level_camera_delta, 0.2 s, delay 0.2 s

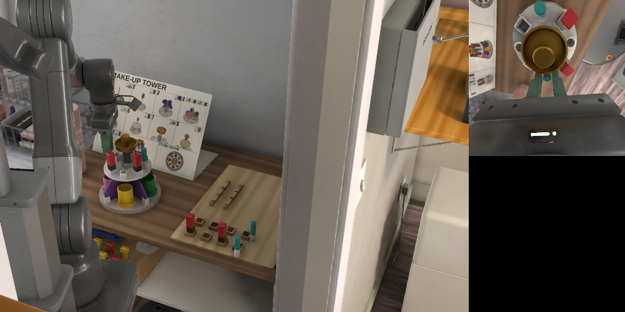R -330 970 1522, 0 100 -1, -6 -1 -100, 19. Base. Camera 1126, 1 55 84, 100 -1 0

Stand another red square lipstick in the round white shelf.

R500493500
